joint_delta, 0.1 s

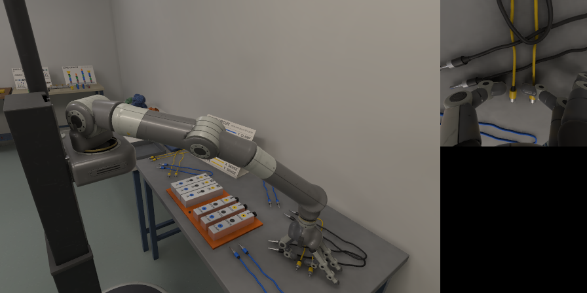R joints 56 88 27 42 -52 62 20, 568 -525 869, 1 -3 -100, 35 -94 3, 25, tips 0 -25 158, 30 123 158, 0 23 160, -30 123 158. Torso joints 984. Base. Camera -81 -865 1619, 56 72 -41, 80 -60 3

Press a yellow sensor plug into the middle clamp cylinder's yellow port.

R500500500500500501499499t500501500i500502499m500498500r500502499 B500500500
